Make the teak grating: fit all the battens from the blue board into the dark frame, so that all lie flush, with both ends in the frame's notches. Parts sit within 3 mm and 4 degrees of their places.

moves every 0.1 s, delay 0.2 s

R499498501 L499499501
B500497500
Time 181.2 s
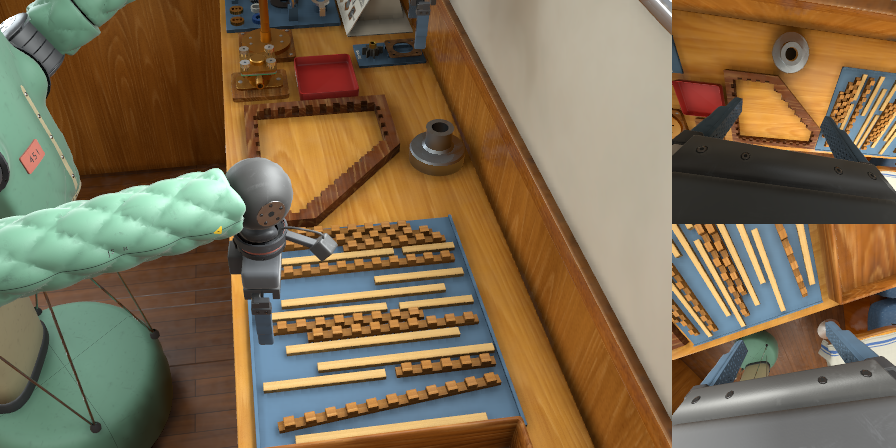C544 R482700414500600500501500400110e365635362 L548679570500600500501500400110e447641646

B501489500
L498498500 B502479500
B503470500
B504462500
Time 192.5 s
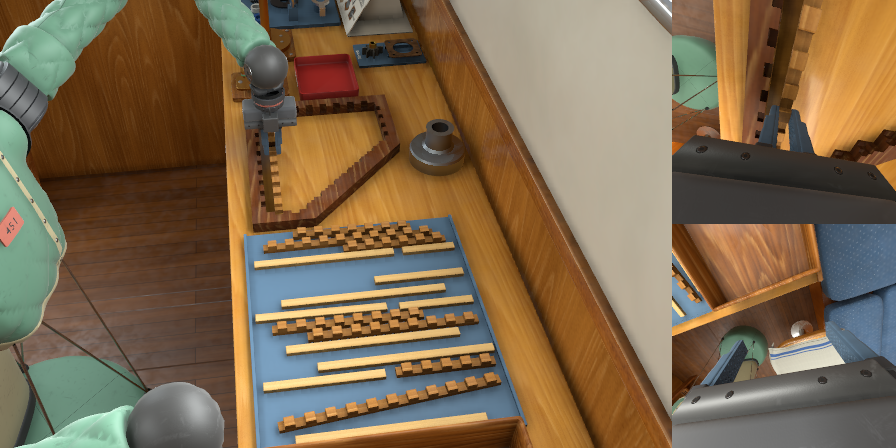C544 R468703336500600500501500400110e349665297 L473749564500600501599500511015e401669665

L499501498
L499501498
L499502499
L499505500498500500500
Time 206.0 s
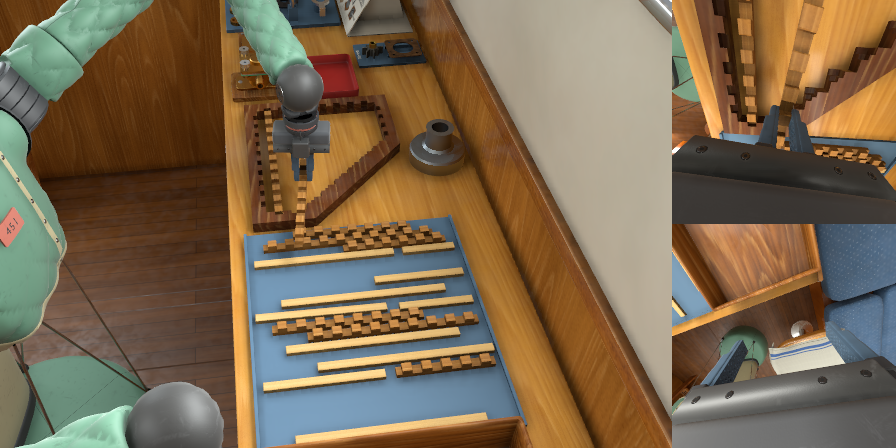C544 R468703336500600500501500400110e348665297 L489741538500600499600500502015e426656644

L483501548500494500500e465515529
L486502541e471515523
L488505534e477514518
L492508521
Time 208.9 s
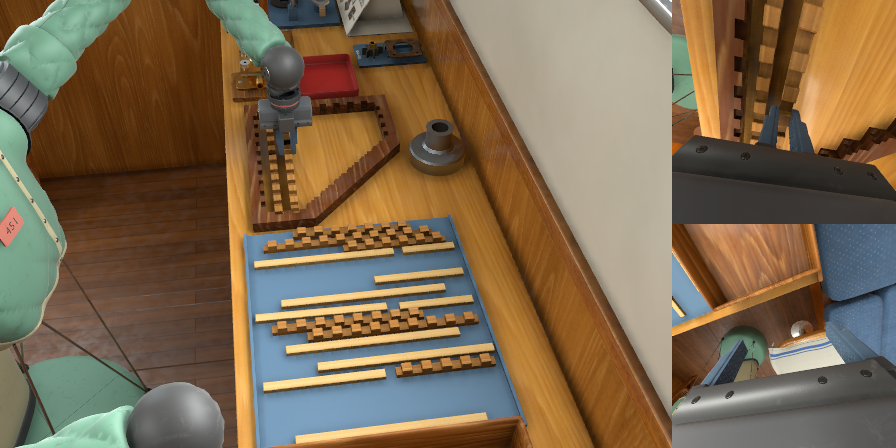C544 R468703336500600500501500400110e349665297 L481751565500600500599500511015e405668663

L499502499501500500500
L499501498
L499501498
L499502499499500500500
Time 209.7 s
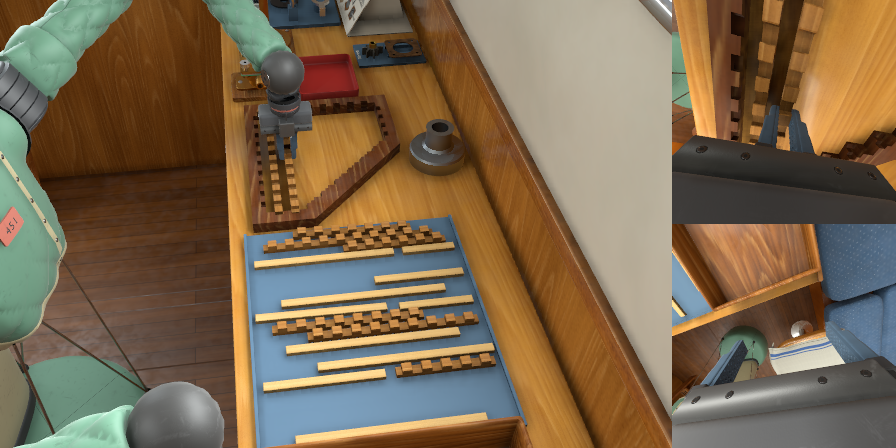C544 R468703336500600500501500400110e349665297 L481754565500600500599500511015e407669662

L499504501e505498497
hold
hold
hold
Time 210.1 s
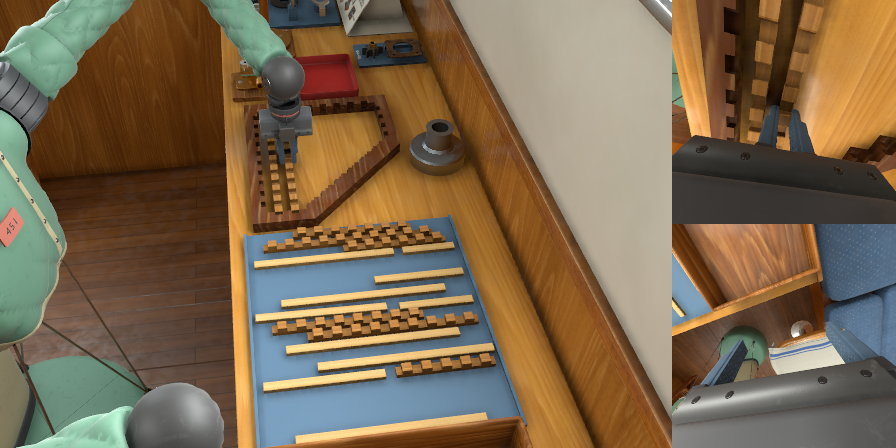C544 R468703336500600500501500400110e349665297 L481756565500600500599500511015e407669662

L499501502500500500510
L499501502500500500508
hold
L499499501
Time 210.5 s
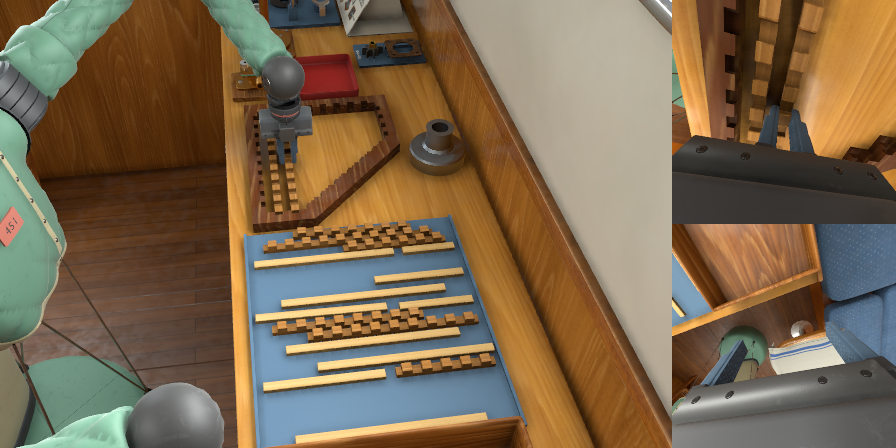C544 R468703336500600500501500400110e349665297 L481756565500600500599500511024e407669662

L499497500
L499490500
L500482499
L503476494
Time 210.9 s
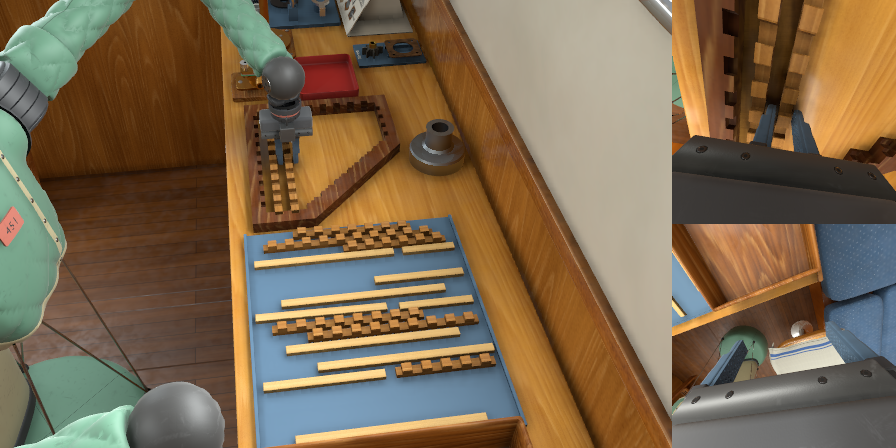C544 R468703336500600500501500400110e349665297 L481756565500600500599500511023e407669662

L508473485500501500500
L516478471500505500500e530481476
L522487459500508500500e542480467
L525493454500512500500e547485462
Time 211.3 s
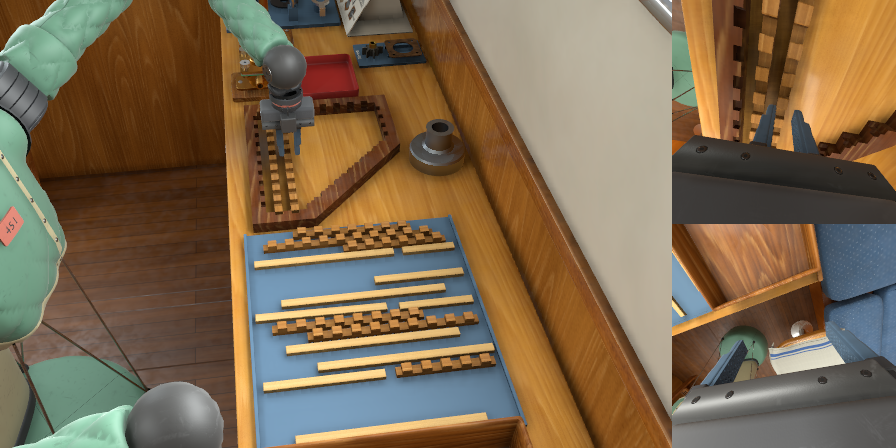C544 R468702336500600500501500400110e348665297 L484746560500600500600500510023e412663657

L526496453500516500500e547490461
L525498454499518500500e545495461
L524498455499519499500e543498460
L525498455499520499500e541499458
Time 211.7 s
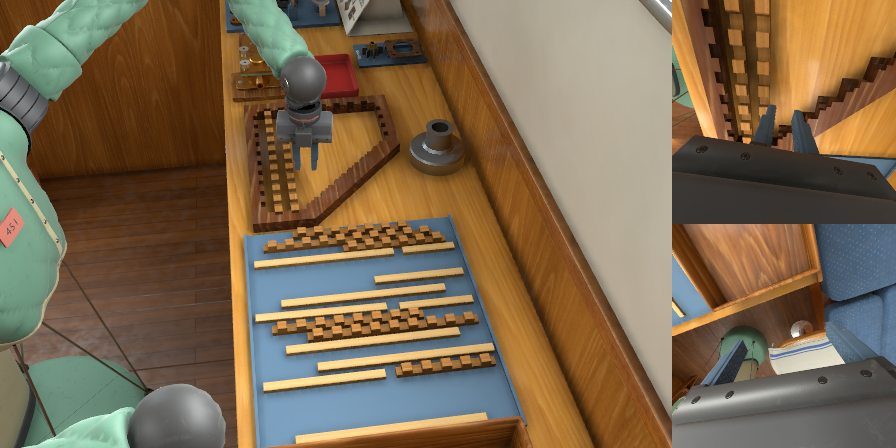C544 R468703336500600500501500400110e349665297 L495743539499600501599501489023e430657640

L525499454500519500500e541502456
L525498454500518499500e538504457
L525499455499519499500e535506457
L525499455499519499500e533507456
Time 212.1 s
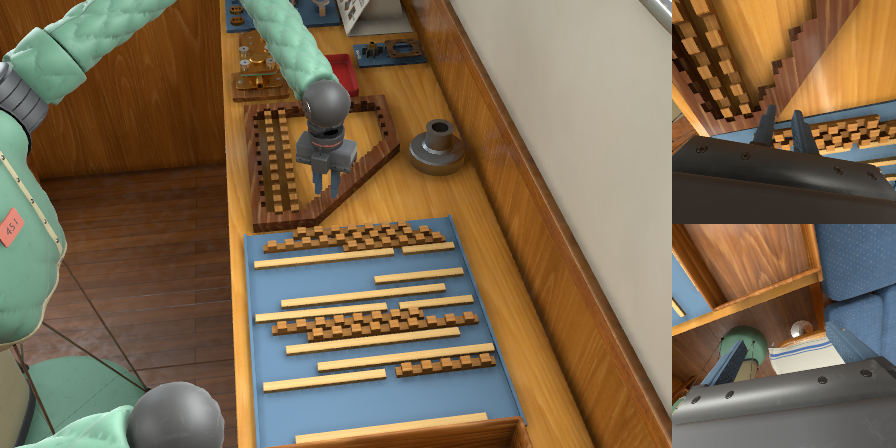C544 R468703336500600500501500400110e348665297 L505743518499600501592501461023e446657622

L525499456500519500500e532509454
L525498455500519500500e530510453
L524499455499519499500e528512453
L524498455499519499500e526513453
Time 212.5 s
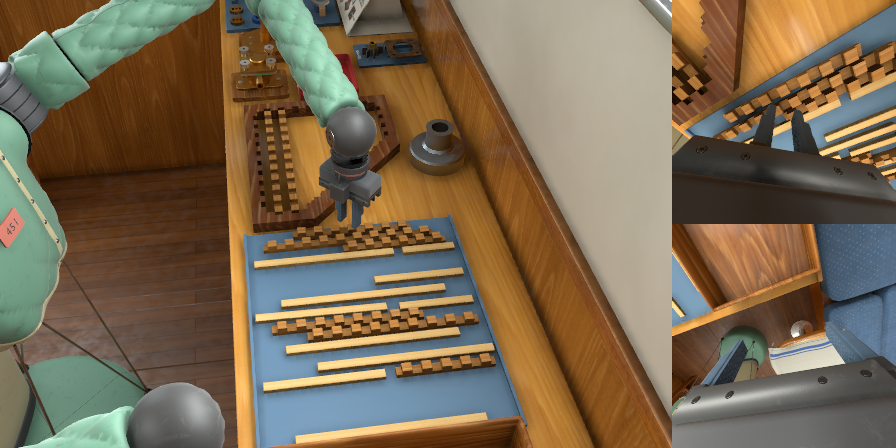C544 R468703336500600500501500400110e348665297 L516743497499600500576501435023e458659602

L524498456500518499500e525514450
L526498454500519499500e524515446
L526499454500519499500e521517446
L526498454499519499500e519517445
